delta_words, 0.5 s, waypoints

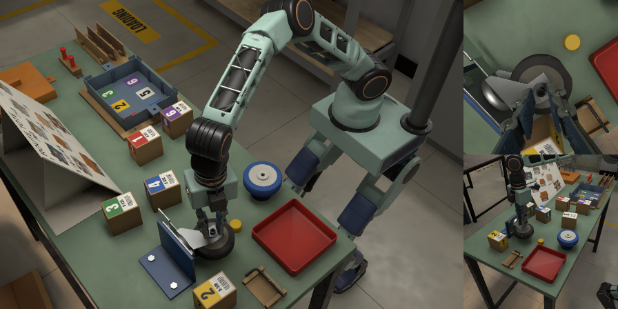R -36 912 593, 0 100 -1, 95 0 33, 21. Base. Camera 1025, 1 75 66, 100 -1 0

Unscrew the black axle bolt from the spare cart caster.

R away 1 cw 61 tipright 1 B500500500
